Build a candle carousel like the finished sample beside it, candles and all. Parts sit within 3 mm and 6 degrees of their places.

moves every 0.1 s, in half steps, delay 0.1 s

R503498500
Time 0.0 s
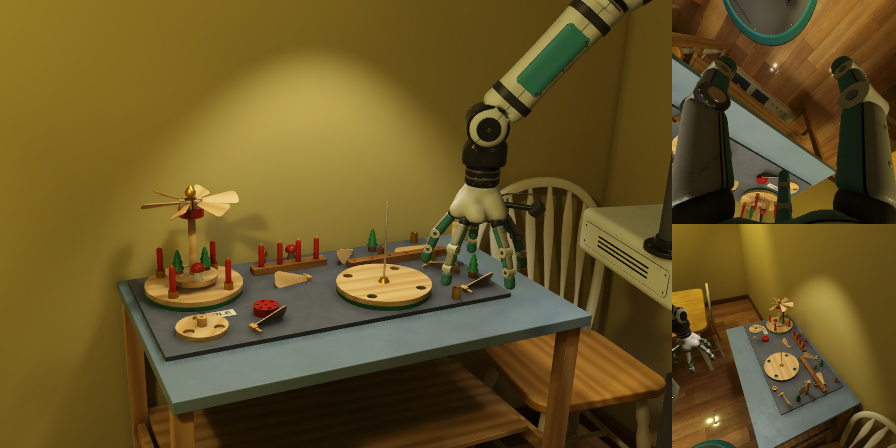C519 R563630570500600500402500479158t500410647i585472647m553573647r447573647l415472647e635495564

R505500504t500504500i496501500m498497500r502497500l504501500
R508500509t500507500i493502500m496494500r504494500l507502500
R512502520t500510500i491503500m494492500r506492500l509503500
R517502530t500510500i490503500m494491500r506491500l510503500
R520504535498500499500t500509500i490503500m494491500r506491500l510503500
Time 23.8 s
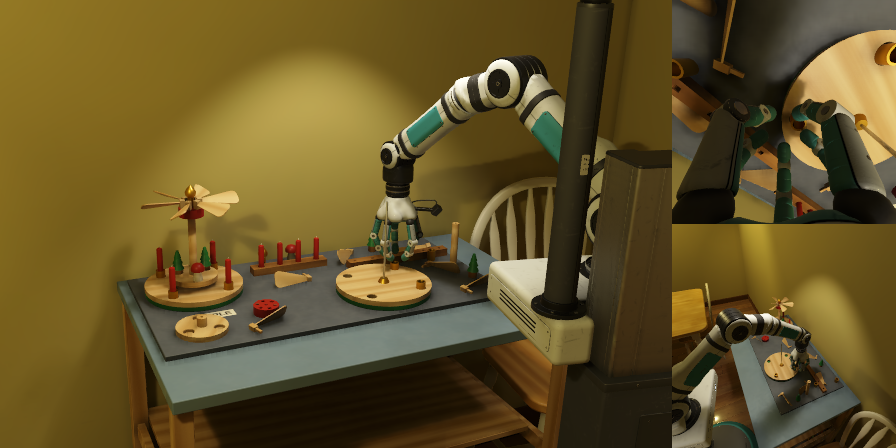C519 R542676707503600496407502464044t500470647i528491647m518524647r482524646l472491646e590559639

R572496591509466508500
R580500576516466508500
R581500556519470508500
R564498530518478507500
R545498509513486506500
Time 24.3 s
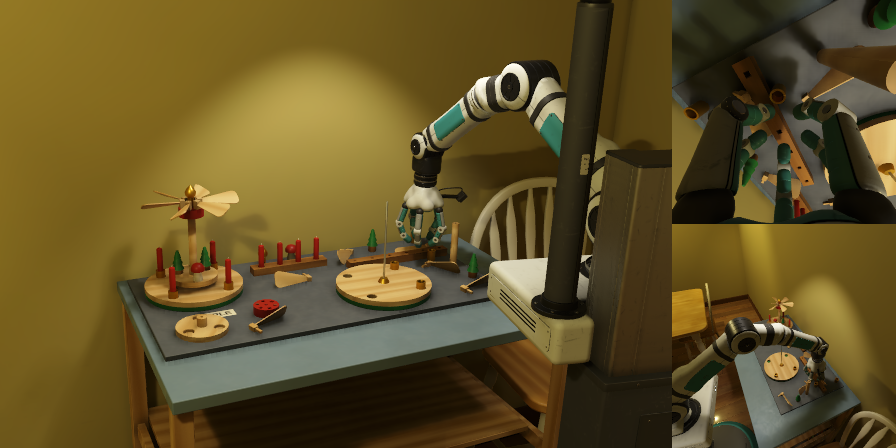C519 R560675729498600506422502438046t500469647i529491647m518525647r482525646l471491646e600561646

R523498498
R508498496503498500500
hold
hold
R503498500
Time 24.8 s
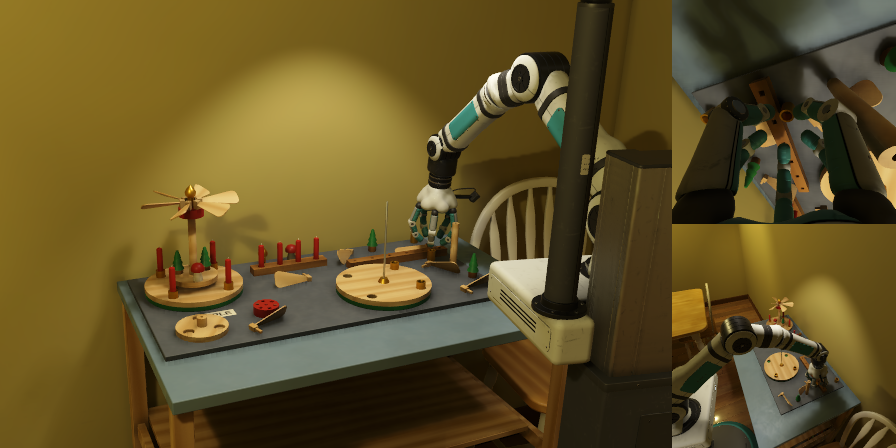C519 R566675730495599511426504433046t500469647i529491647m518525647r482525646l471491646e604557645

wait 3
R503508497t500503500i496501500m498497500r502498500l503501500
R504518498t500505500i495501500m497496500r502497500l504501500
R503528500m497496500r502497500l504501500
R503532500t500505500i495502500m497496500r502497500l505502500
R503528497t500505500i495502500m497496500r502497500l505502500
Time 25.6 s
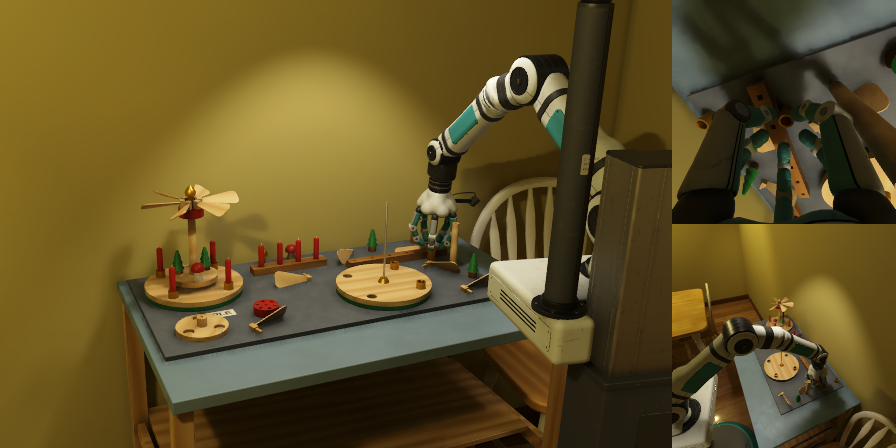C519 R566679731495599511426504433039t500473647i525492647m516522647r483523646l474491647e603559646

R501516498t500505500i495502500m497496500r502497500l505502500
R501506498t500505500i495502500m497495500r503497500l505502500
Rt500505500i494502500m497495500r503497500l505501500
Rt500505500i494502500m497495500r502497500l505501500
Rt500505500i494502499m497495499r502496500l505502500
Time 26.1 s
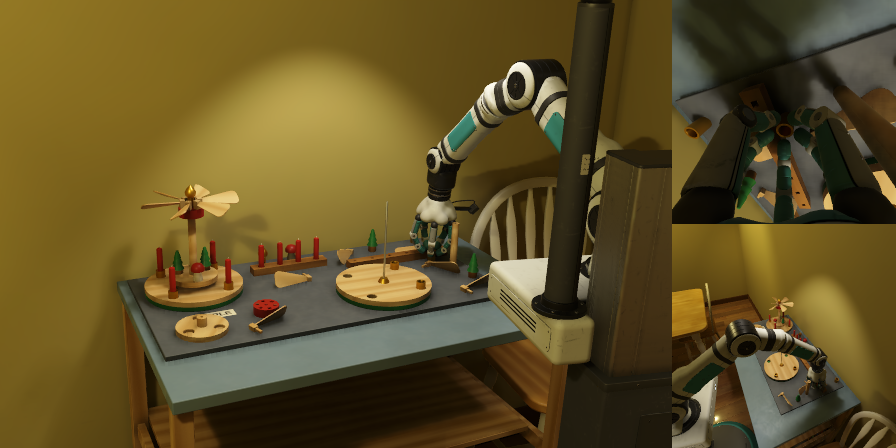C519 R566683731495599512426504433026t500480647i519494647m512516647r486519646l481494647e603561648

Rt500505500i494502499m496495499r502496500l505502500
Rt500500499i499500499m499499499r502496500l500500499
Rt500499499r503496500l500500499
Rt500504498i494502497m496494497r502497498l506502497
R504498498t500510496i488504494m493490494r505494495l512504494
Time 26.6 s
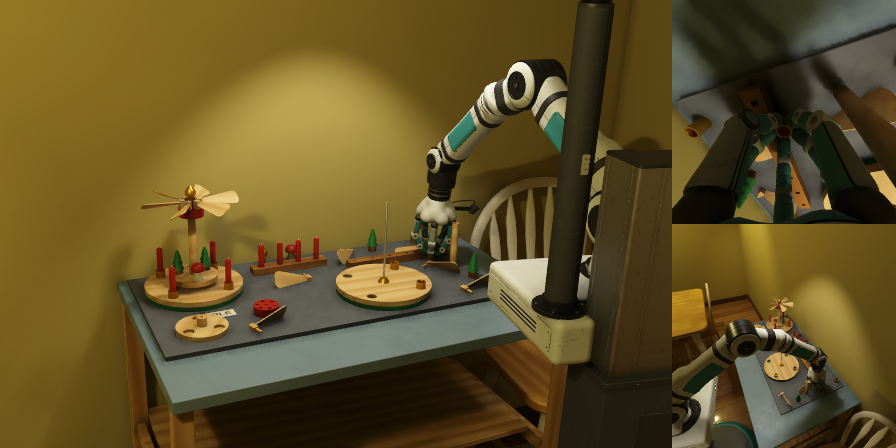C519 R566683731495599512426504433020t500483647i516495647m510514647r489515647l482494647e603561648

R504494498t500513494i483506490m490486491r508490492l517506491
R501490498t500512494i483505491m490486491r509488492l517506491
R501488498i484505491m490485490r508488492l517505491
hold
hold
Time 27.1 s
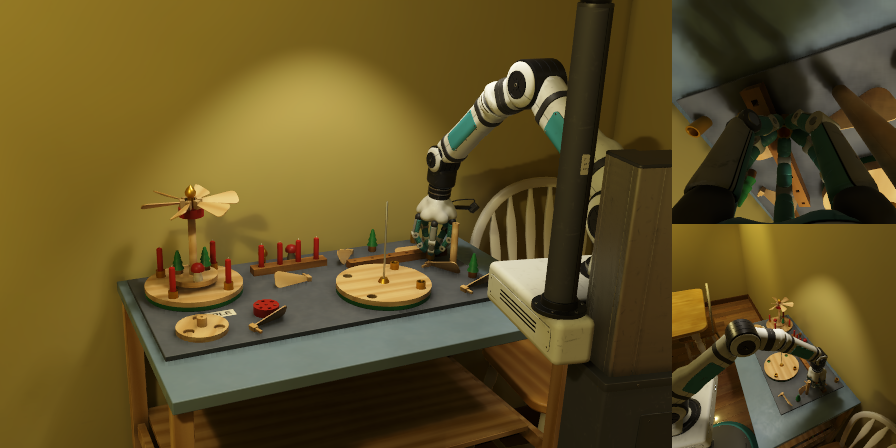C519 R566682731495599511426504433017t500485646i514496647m510514647r490515646l484495647e603561647

hold
hold
hold
R493478496497498500500
R478456492496496499500
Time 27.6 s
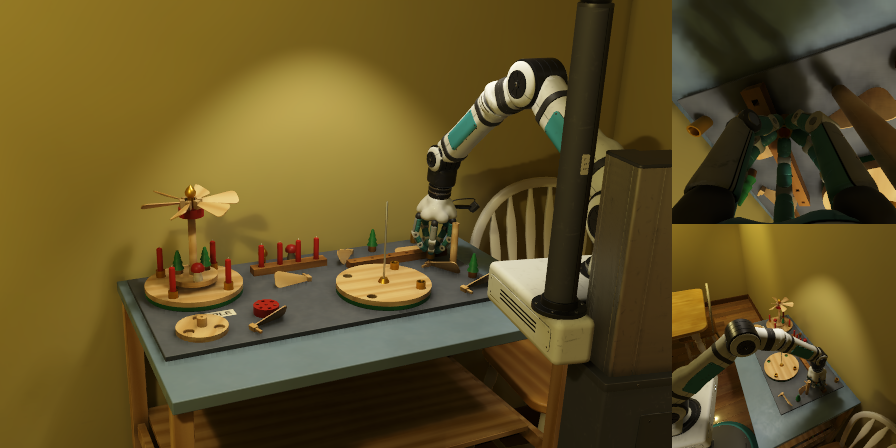C519 R566682730496599511426504433017t500485646i514496647m510513647r490515646l484495647e603560647

R456432481491492495500
R434424466486488491500
R417448447486484489500
R408480432486480489500
R405510424488480490500
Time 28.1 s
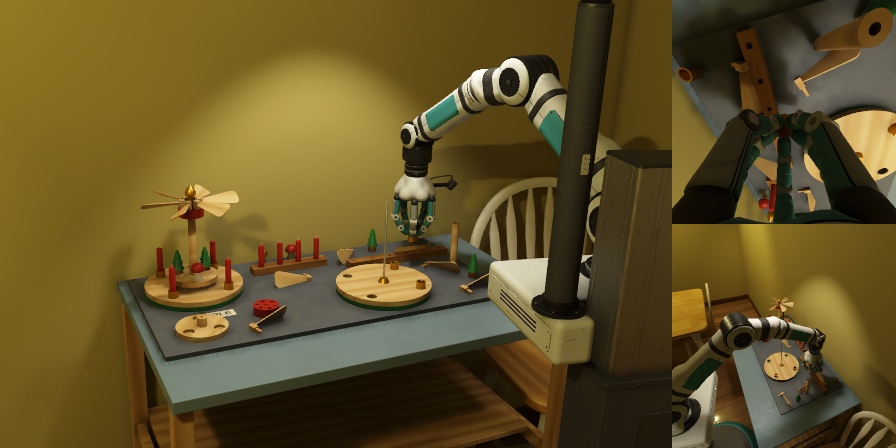C519 R550668721502600501434502425017t500485646i514496647m510513647r490515646l484494647e597559643

R403524420492480494500r507487492l516506491
R400522417498478499500
R400512417503478505500
R407508415510478510500
R417508418513480513500
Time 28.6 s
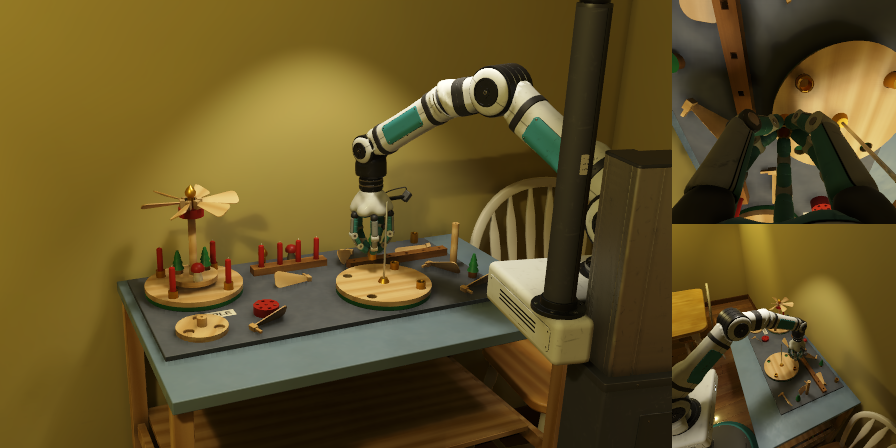C519 R522673700504600500450502413017t500485646i514496647m509513647r489515646l484495647e583562635

R440510432513484513500
R464510452510490510500
R485506477505496507500
hold
R503498500
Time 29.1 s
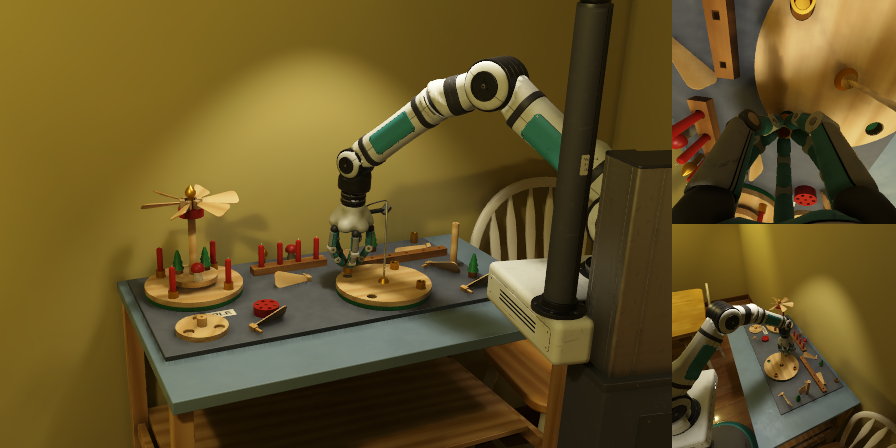C519 R510675687496600508459506409017t500485646i514496647m509513647r489515646l484495647e578558626

hold
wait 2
R503500497
R504506495
R502508494
R503508497
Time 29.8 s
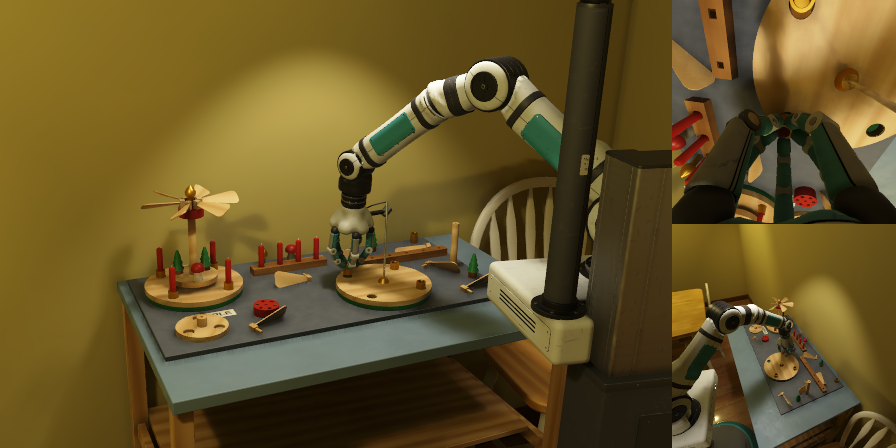C519 R510677687496600508459506409017t500485646i514496647m509513647r489515646l484495647e578558626

R503508497
R503510497
R503508497
R503508500
R503506500
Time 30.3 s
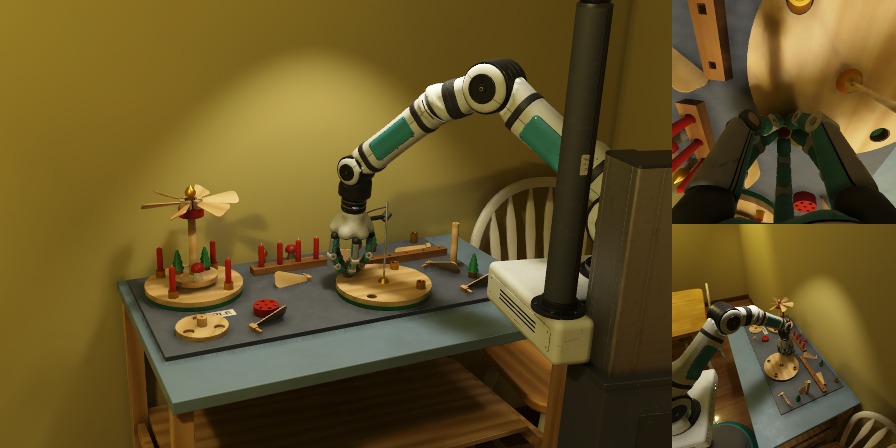C519 R510679687496600508459506409017t500485646i514496647m509513647r489515646l484495647e578559627

R501504498i484504490m491485490r507487492
hold
hold
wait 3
Rt500506497i491502495m495492495r504493496l509504495
R503496500t500501500i499500500m499499500r500499500l501500500
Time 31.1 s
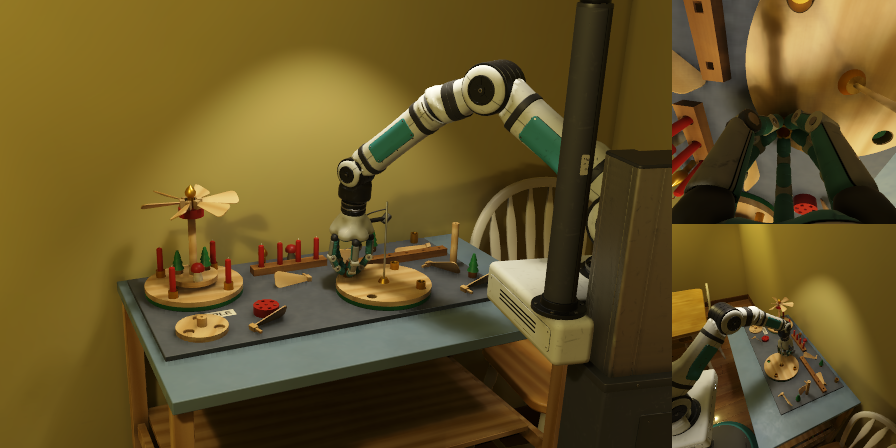C519 R510681687496600508459506409017t500485646i514496647m510513647r489514646l484494647e577560627

Rt500499500i501500500m500501500r500501500l499500500
Rr500501500
Rt500499499i500500499m501500499r499501499l499500499
Ri501500499m501500499
R501492498t500496499i504498499m503503499r497503499l496499499
R504484501t500492500i510497500m505507500r495506501l492498500
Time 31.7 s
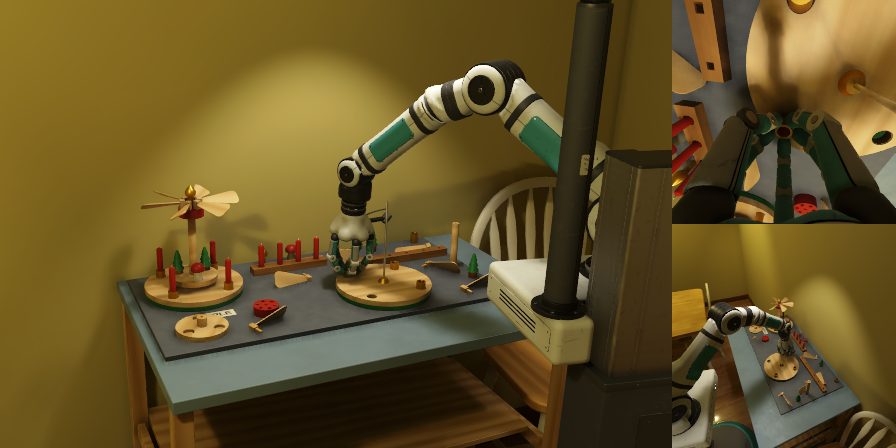C519 R510680687496600508459506409021t500483647i516495647m511515647r488516646l482494647e577560627

R513474519498498499500t500489500i511496500m506509500r493509501l490497500
R526470540498496496500t500490500i510496500m506508500r494509501l491497500
R542476569498496496500i506498500r496506500
R554486592498496496500t500497500r499502500
R559494604501494496500
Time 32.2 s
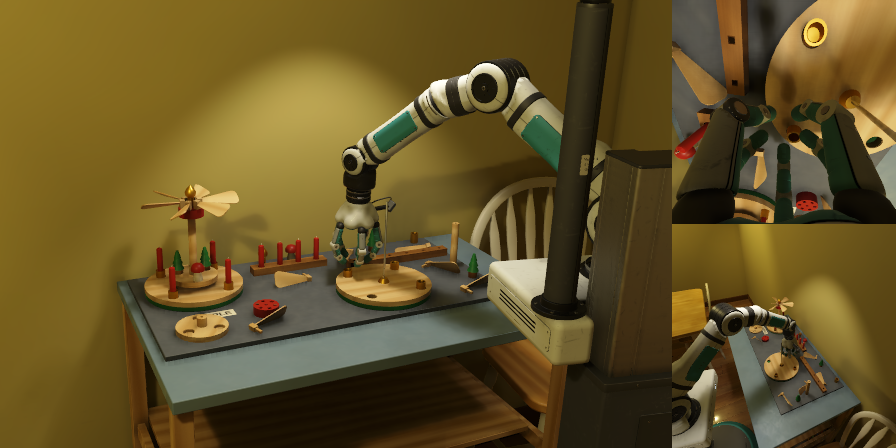C519 R515675695498600507461505408045t500471646i528491646m518524646r481526646l472491646e580560630

R561498608503492497500r501498500
R561498608503492500500
R564500608503492500500
R567500605506492499500
R568500603507492501500
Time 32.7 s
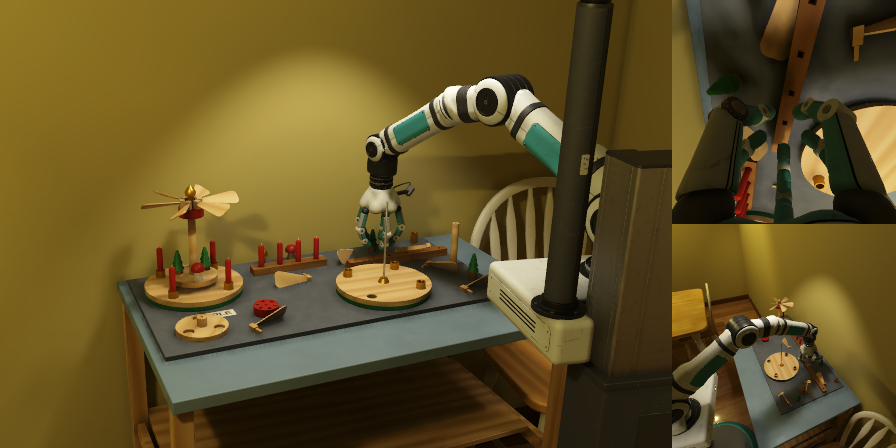C519 R531675725499600507468507406046t500470646i529491646m518525646r481525646l470490646e586570644

R571498603509492502500
R572500601510492503500
R571502596512490502500
R567502589512490502500
R552502569512492502500
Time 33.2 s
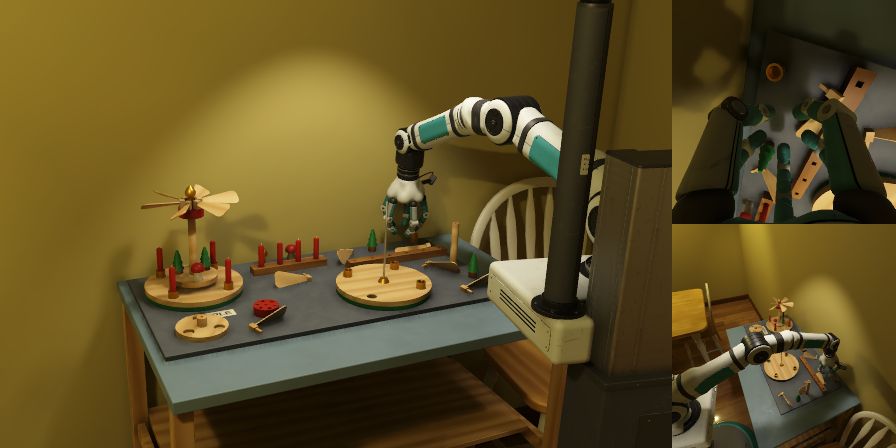C519 R550675753497599514476513404045t500470646i529491646m518525646r482525646l470490646e595583656

R534502544510496500500
R516498518
R507498504
hold
hold
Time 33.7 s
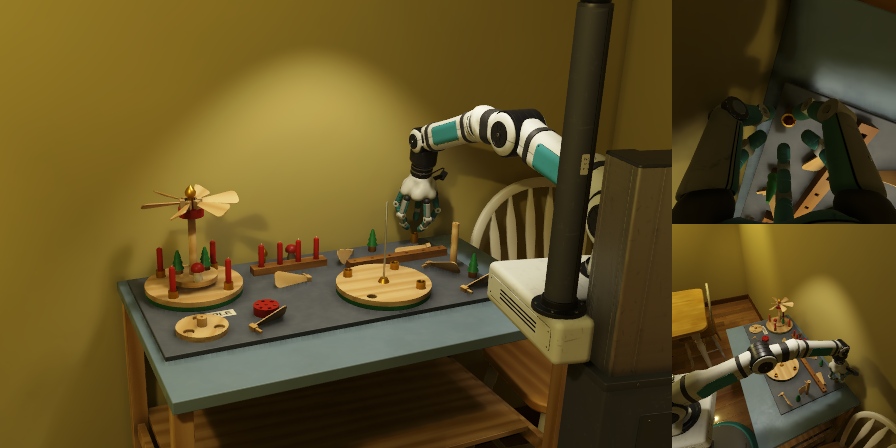C519 R558676764496598520479519404045t500470646i529491646m518525646r482525646l470490646e599589660

hold
R501506498t500503500i497501500m498498500r502498500l503501500
R503518497t500504500i496501500m497496500r503497500l504501500
R503530497t500504500i496501500
R504532498502500501500t500504500i495501500m497496500r503497500l504501500
R504526498t500504500i496502500m497496500r502497500l504501500
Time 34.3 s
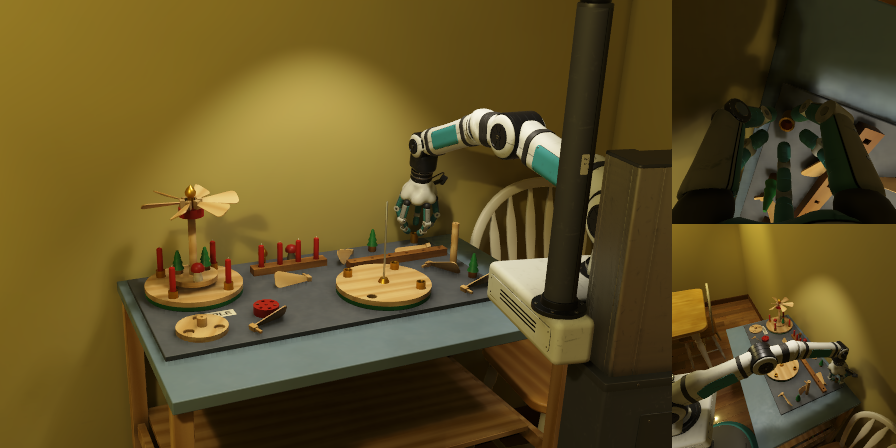C519 R558680764496598520479519404039t500473646i526492646m516522646r484522646l473491646e599591660

R504516498t500504500i495502500m497496500r502497500l504502500
R503506497t500504500i495502500m497496500r502496500l504502500
Rt500504500i495501500m497496500r502496500l504502500
Rt500504500i495501500m497496500r503496500l505501500
Rt500504500i495502500m497496500r503496500l505501500
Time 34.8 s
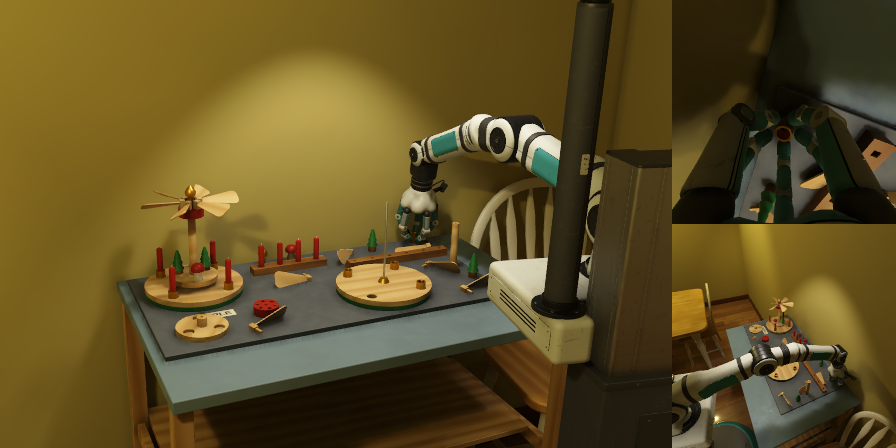C519 R558685764496598521479519404027t500479646i519494647m512517647r487518646l479493647e599592661

Rt500504500i495502500m497496500r503496500l505501500
Rt500504500i495502500m497496500r503496500l505502500
Rt500501499i497501498m498497498r502498498l503501498
Rt500505497i491503494m494493494r505493495l508503495
R501488498t500509495i486505491m491488491r508489492l514504492
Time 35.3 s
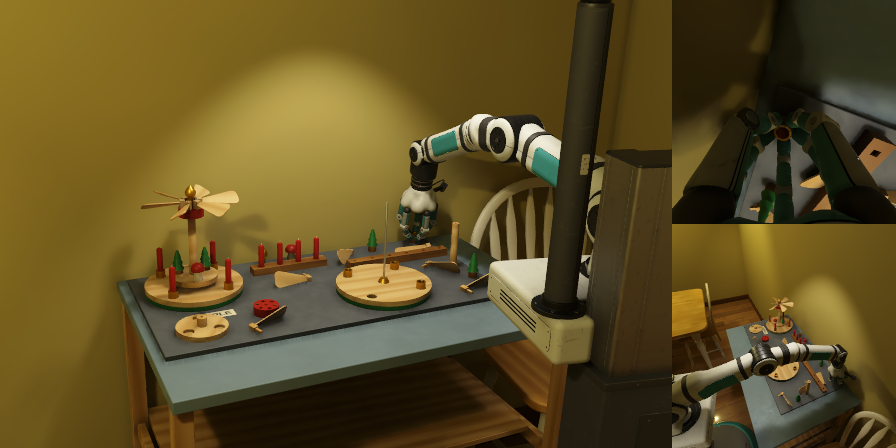C519 R558684764496598521479519404019t500482647i515495648m510514648r489515647l482494648e599592660

R501474498t500510495i485505491m491487491r509488492l515505491
R503464497
R503468497
R504478498m491488492
Rr508488492
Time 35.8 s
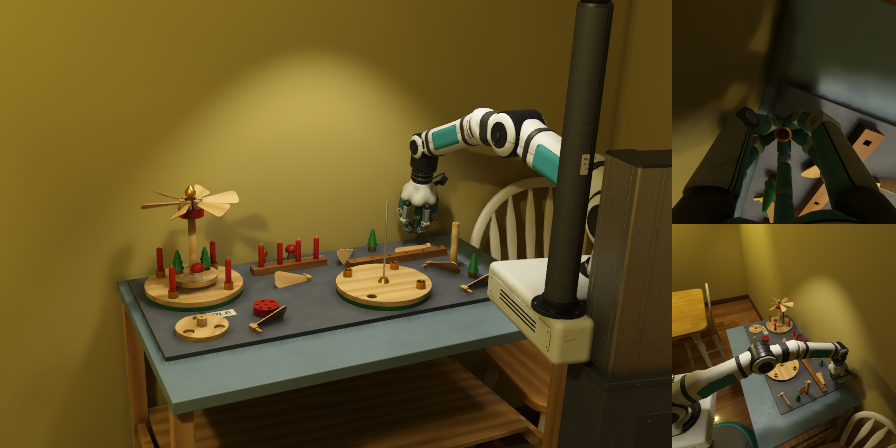C519 R558679763496598521479519404017t500484646i514495646m510513646r490514646l484494646e599589660

hold
R501498498
hold
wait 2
R490488487499498502500
R475476474499496502500
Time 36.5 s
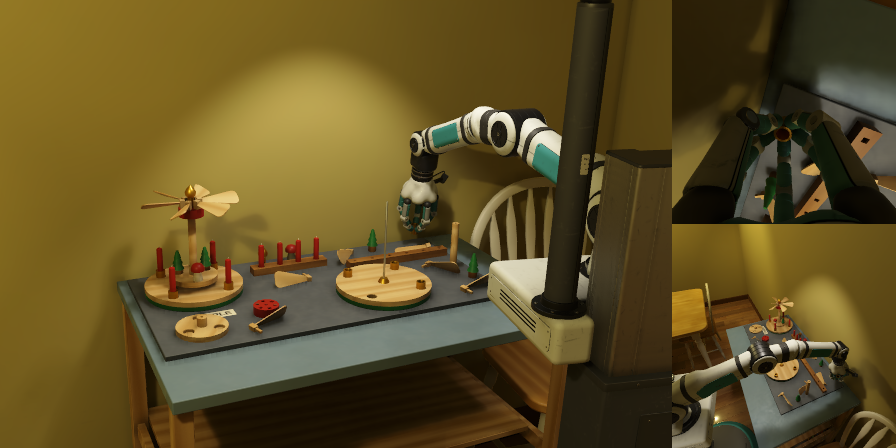C519 R558678764496598521479519404017t500484646i514495646m510513646r490514646l484494646e599589660

R455460455500492500500
R441450436500490500500
R434444420500488500500
R435444412500488500500
R439448408498488499500
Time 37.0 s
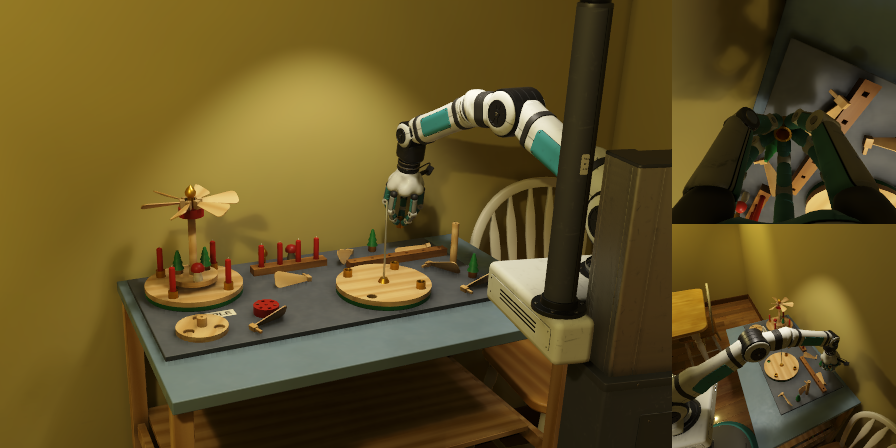C519 R545668750494598520486519403017t500484646i514495646m509513646r490514646l484494646e595574652

R441452405498488499500
R445456400498486499500
R449458395498486499500t500509495r507487492l514506492
R452462392497488500500
R453466391497488500500
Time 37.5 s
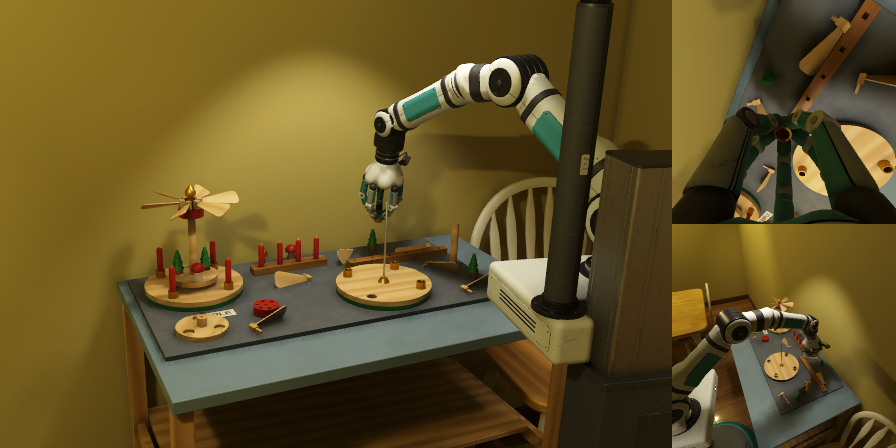C519 R529656724493598519499519402017t500484646i514495646m509513646r490514646l484494646e590556636

R457472389498488499500
R461476387498488499500
R465480385498486499500
R469482384498486499500
R476488382498488499500
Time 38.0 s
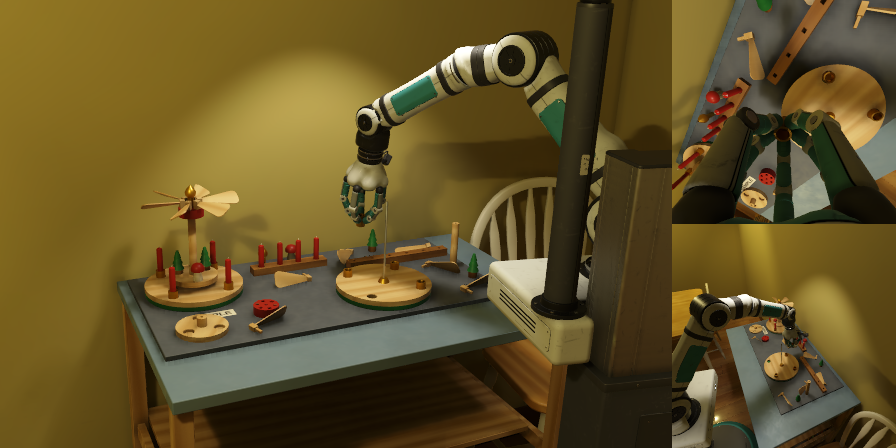C519 R516650694491598517510518402017t500484646i514495646m509513646r490514646l484494646e590544620

R485496381498488499500
R499510382498488499500
R512526388498490499500
R527548411497496500500
R538570435497502500500
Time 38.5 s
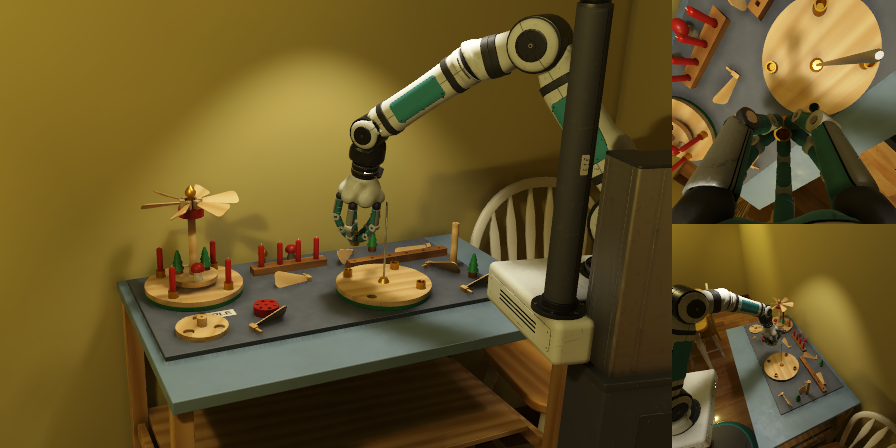C519 R513651662491598516521518404017t500484646i514495646m509513646r490514646l484494646e593536606

R541586472496506499500
R540588502496510499500
R531570516497510500500
R521546515500506500500
R511520509500504500500
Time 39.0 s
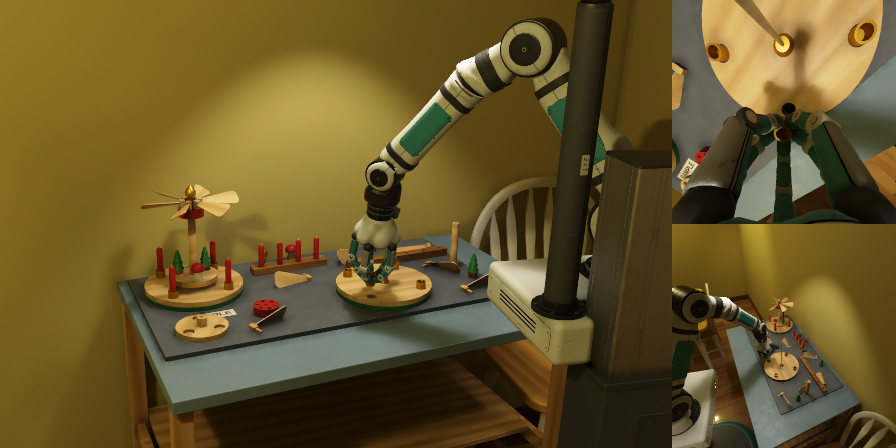C519 R522673656492599514516515402017t500484646i514495646m509513646r490514646l484494646e589539608

hold
hold
hold
hold
R501500498
R501504498
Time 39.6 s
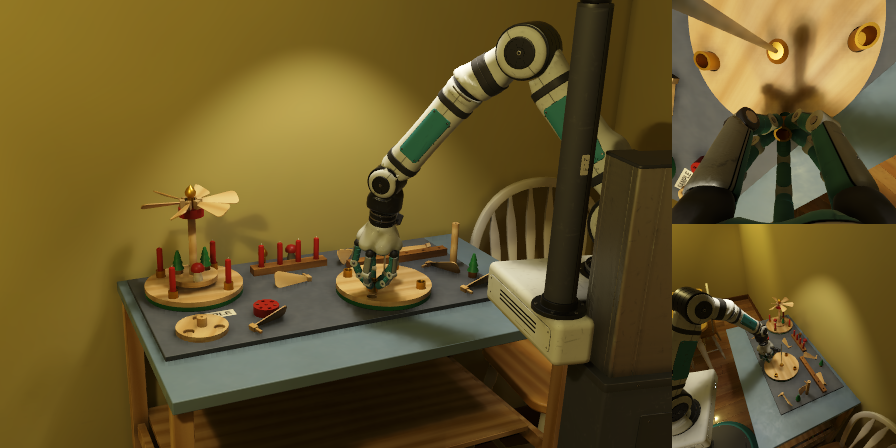C519 R524675657493599514514515402017t500484646i514495646m509513646r490514646l484494646e588540609

R501508498
R501508498
R501508498
R501508498l513507492
R501510498
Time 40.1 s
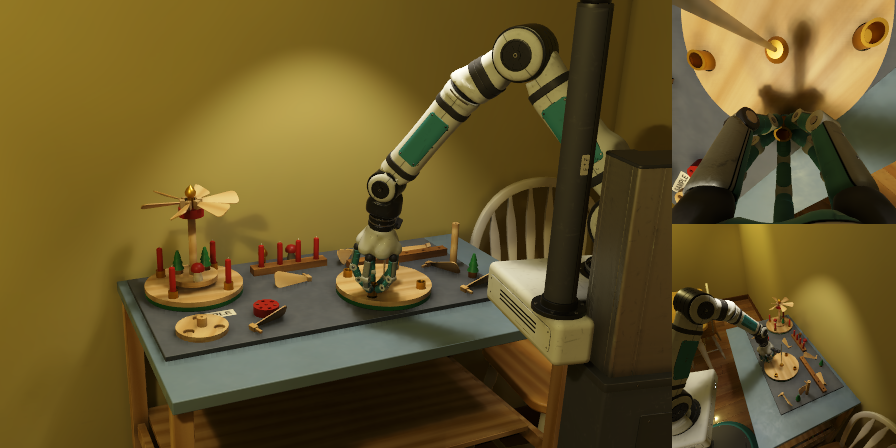C519 R523678657493599514514515402017t500484646i514495646m509513646r490514646l484494646e587541610

R501508498
R501506498
hold
R503500500
hold
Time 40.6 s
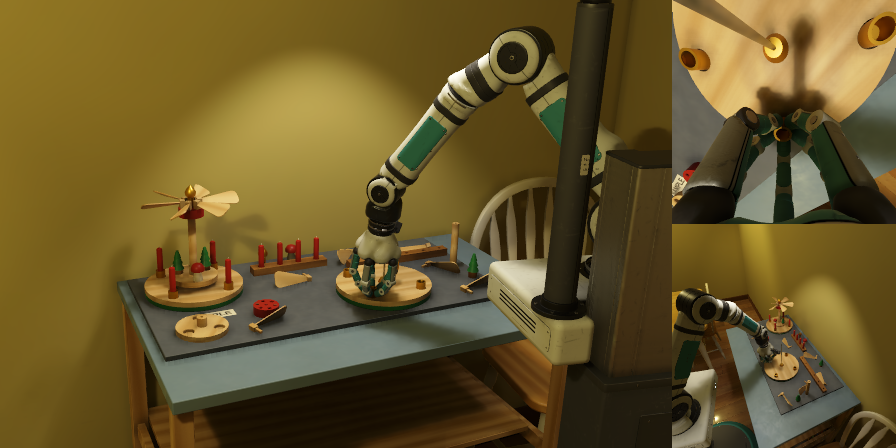C519 R523680657493599514514515402017t500484646i514495646m509513646r490514646l483495646e585542611

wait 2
Rt500506497i490503495m494492495r505491495l510504495
R501496498t500502499i497501499m498498499r502497499l503501499
Rt500499500i501500500m500501500r500501500l499500500
hold
Rt500499499i501500499m500500499r499500499l499500499
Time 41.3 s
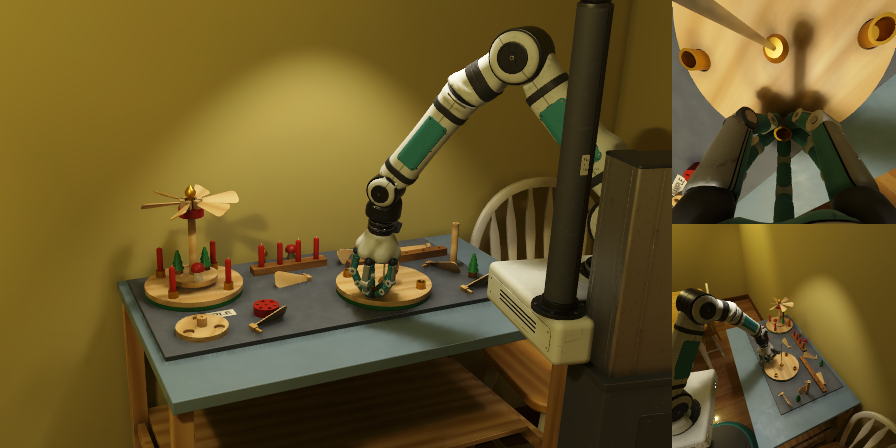C519 R523680657493599514514515402020t500482646i516495647m510515647r489516647l482494647e585542611

R503496497m501500499r499500499
R501488496t500497500i503499500m502502500r498502500l497499500
R496480492502498501500t500493501i508497500m505507500r495506500l493498500
R477472478502494507500t500491501i510496500m506508500r495507500l492497500
R454468462502488510500
R424474450504484511500t500496500
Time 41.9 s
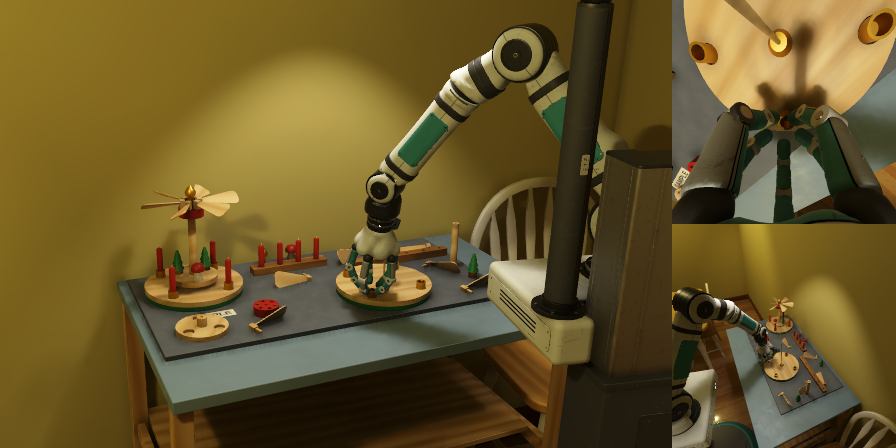C519 R521677655490598514516516403032t500476646i522493646m514519646r485520646l476493646e587541609

R398482447506480515500
R384492448506478515500
R382496454506478515500
R381496456506480515500
R379496455507480516500
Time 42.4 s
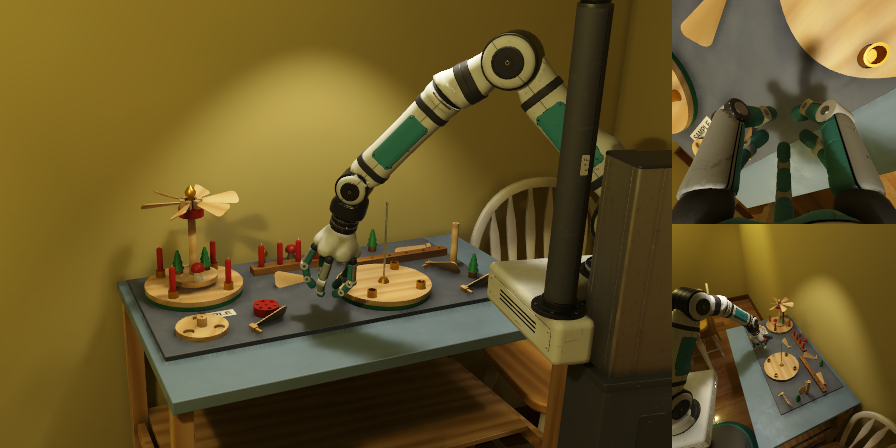C519 R493673642476596516531523408040t500472646i527491646m517523646r483523646l473491646e578544603

R381498453507480516500
R381500453506480515500
R379500455504482514500
R380500457505482512500
R380504463505484512500
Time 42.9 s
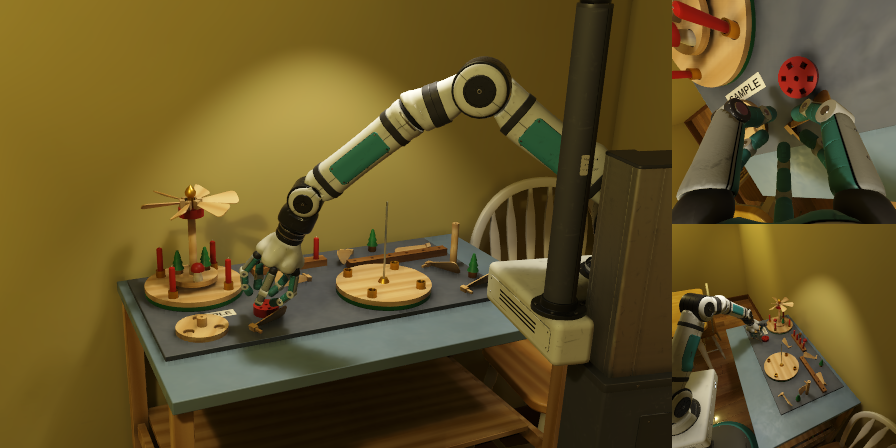C519 R459673630462591516543533416040t500472646i527491646m517523646r483523646l473491646e564557598

R388508469505488509500
R414508478505492507500
R445504485503494505500
R475500495
hold
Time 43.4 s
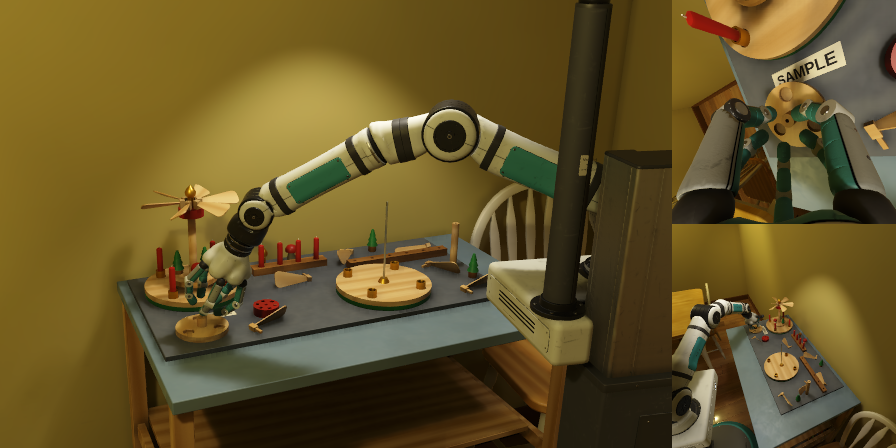C519 R433675622454588515550539423040t500472646i527491646m517523646r483523646l473491646e553576596

R502498501
hold
hold
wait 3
R503496500
hold
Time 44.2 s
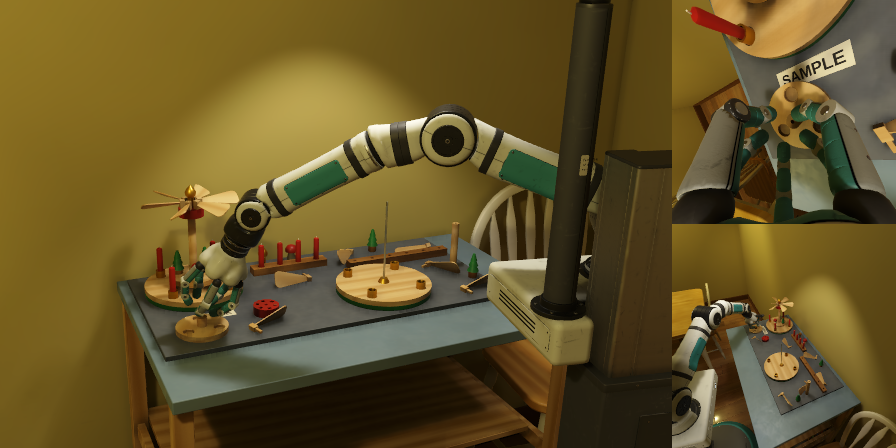C519 R432675622454587515549540423040t500472646i527491646m517523646r483523646l473491646e552577596

hold
hold
R503508500t500503500i498501500m498498500r502498500l502501500
R502518501t500504500i496502500m497497500r502497500l504501500
R502530501t500504500m497497500
R500534500t500504500i496502500m497496500r502497500l504501500
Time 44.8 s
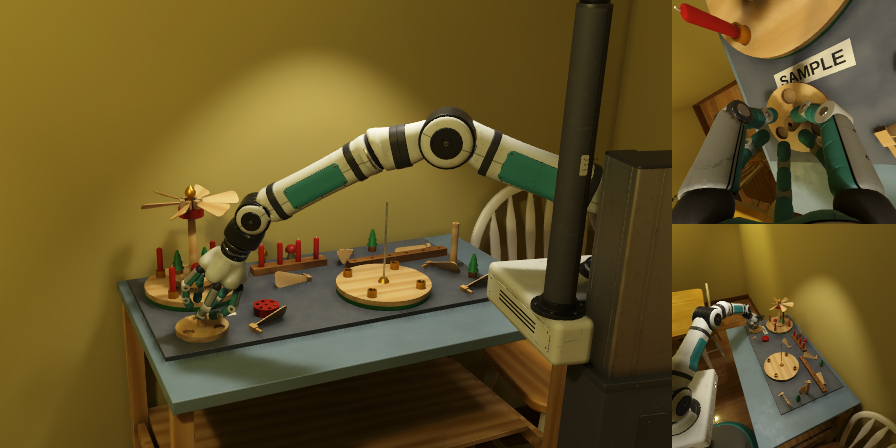C519 R432678623454587515549540423035t500475646i525492646m515521646r484521646l475492646e552578596

R501528498t500504500i496501500m498496500r502497500l504501500
R501516498t500504500i496501500m498496500r503497500l504501500
R504508498t500504500i496501500m497496500r503497500l504501500
Rt500504500i496501500m498497501r503497500l504501500
R503502500t500504500i496501500m498498501r502497500l504501500
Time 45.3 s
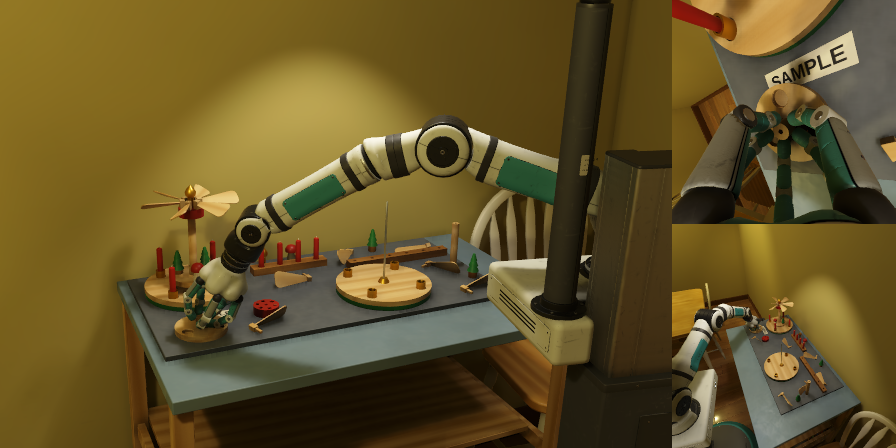C519 R431684623454587515549540423023t500480647i519494646m510514645r488517646l480493646e550582596

R503504500498500499500t500499500i495501500m501502501r502496500l499500500
Ri495502500r502496500
R503502500i495502500r503496500
R503494500i495502500r500501500
R503486500t500505498i495502497m499498499r503496497l507502497
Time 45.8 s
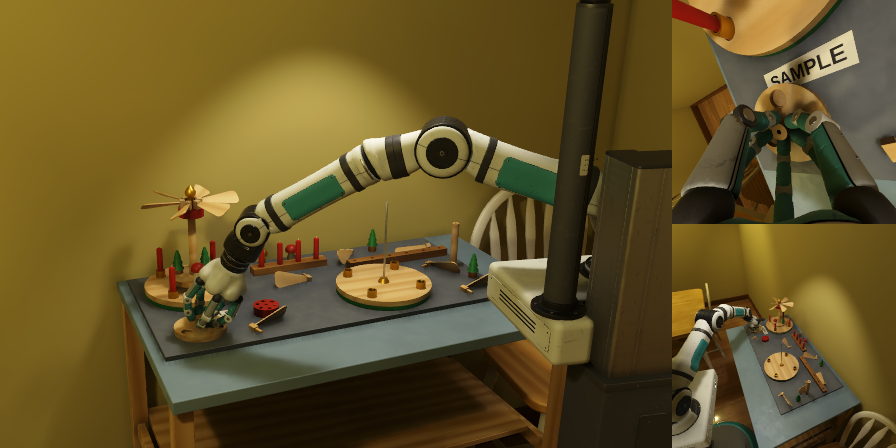C519 R431684623454588514550539422020t500479647i514495647m509513645r490514647l479493647e550582596

R503476500t500509496i490503493m495493496r506492494l512504494
R503466500t500509496i489503493m494491495r507490494l513504494
R503470500t500507497i491503494m494492495r506491494l510503495
R501480498t500506497i492503495m495492495r506493495l507503496
Rt500497503i504499504m503503504r497504504l494499505
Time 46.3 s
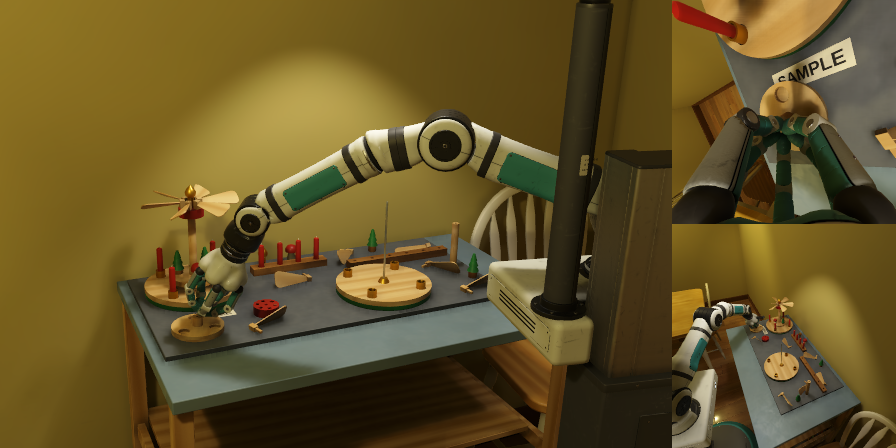C519 R432678623454588514550539422006t500487644i507497643m506509643r494508643l489496642e551579596

Rt500500503i502500504m501501504r499502504l497500505
Ri501500503m500500503l498500504
R503496500t500504501i497502501m498497501r502498501l503501501
Rt500506499i494502502m496495499r503496500l505502499
Rt500507499i494502502m496494499r503496500l506502500
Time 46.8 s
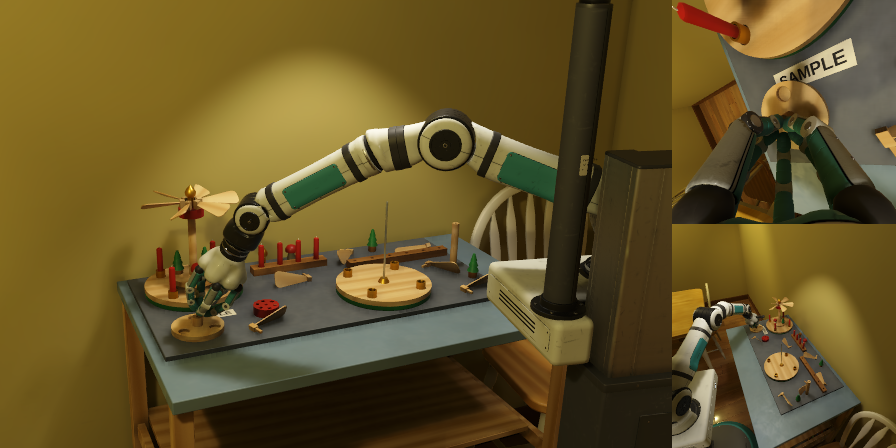C519 R431678623454588514550539422009t500487648i509497648m508511648r493509647l487496647e551579596

Rt500507499m495492501r504494502l506502500
R501496498t500499499i503499497m501500498r499502499l499500499
R498494499t500495498i508497496m504504497r496506498l495499498
R497490500t500490499i509497495m505507495r493510498l492498498
R494488501t500489499i517494500m507510498r493510498l490497499
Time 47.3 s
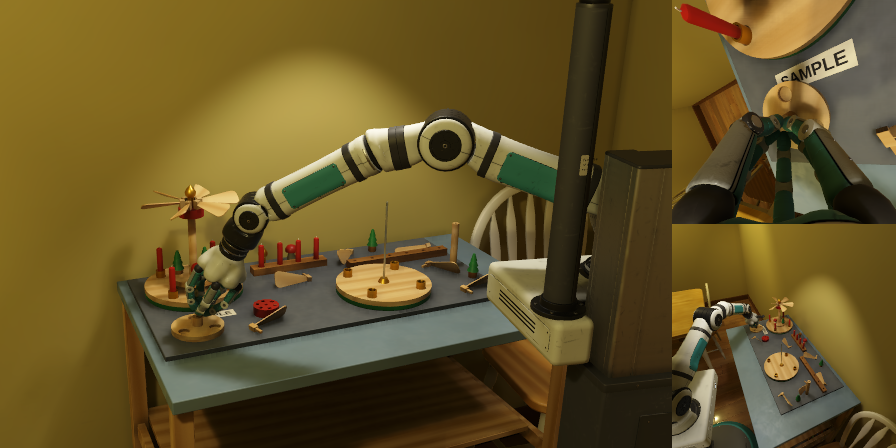C519 R431677623454588514550539422012t500485647i510497648m508512648r492510647l487495647e551579596

R493486499t500489499i514495500m507510499r493510499l488496500
R494490501502500501500t500492499i511496500m506508500r495507499
R497492500
hold
Ri502500500
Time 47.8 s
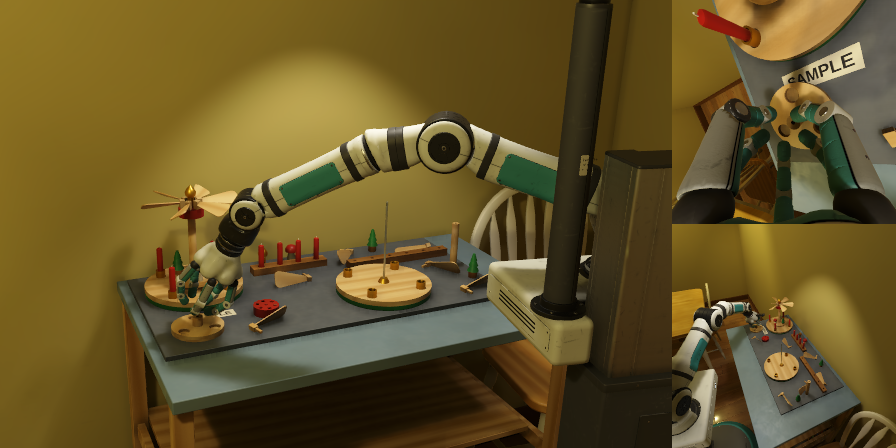C519 R429675623454587515549539423039t500472646i526491646m516523646r484522646l474492646e551580596

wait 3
R503508500t500503500i497501500m498497500r502497500l503501500
R503518500t500505500i496501500m497496500r503496500l504501500
R503530500i496501500l504501500
R503534497t500505500i495501500m497496500r503496500l505501500
R503530497t500504500i495501500m497496500r503496500l504502500
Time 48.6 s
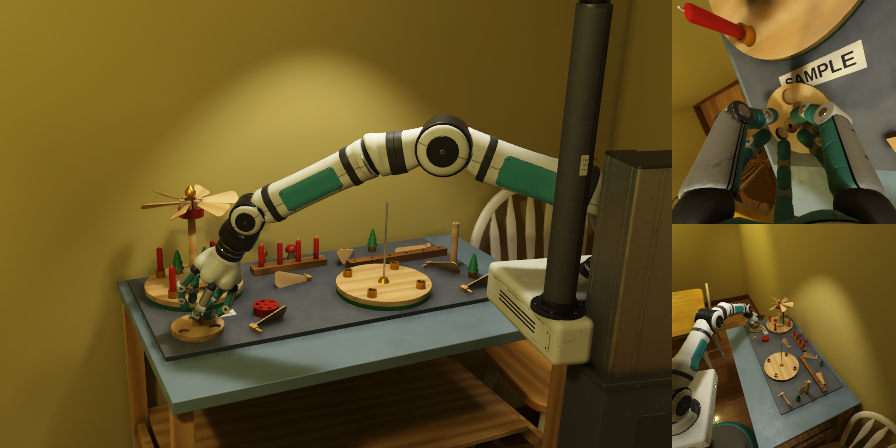C519 R429679623454587515549539423033t500476646i524492647m514520647r486519647l477492646e550582596

R504518498t500504500i495502500m497496500r503496500l504502500
R503508500t500505500i495502500m497496500r503496500l505502500
R503504500i495502500m502502501r503496500l505501500
Rt500499500i495502500r503496500l503501500
R503504500i495502500l500500499
